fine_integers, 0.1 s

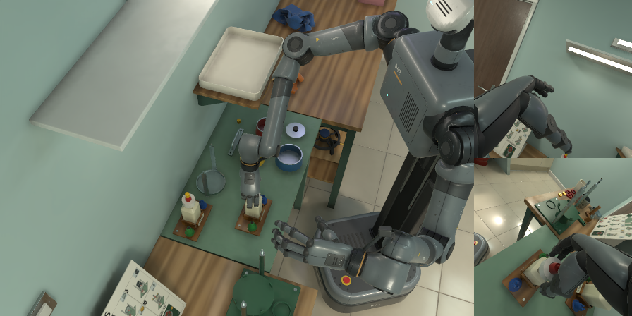R 555 -39 157, -6 -21 -97, 27 94 -22, 58, tips 17 10 124, 27 84 125, 6 84 125, -13 40 67. L 525 332 608, 32 -89 -31, -91 -20 -36, 96, tips 17 13 122, 29 -106 124, 6 -107 125, -18 -107 121. Base. Camera 733 793 1564, -9 -58 -81, -98 19 -3
55518,-3865,15652,-4391,-30593,3466,5778,1707,970,12366,2694,8396,12475,560,8401,12471,-1310,4016,6658,52529,33183,60779,15361,-16000,14668,9600,1684,1263,12196,2905,-10595,12350,560,-10686,12460,-1800,-10704,12098,0,0,0

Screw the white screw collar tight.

55531,-3783,15741,1679,-31297,3536,5789,1720,981,12369,2739,8469,12474,560,8419,12474,-1321,4017,6648,52517,33143,60801,15358,-16009,14664,9600,1684,1261,12196,2905,-10594,12350,560,-10686,12460,-1800,-10705,12098,4,-1,-1
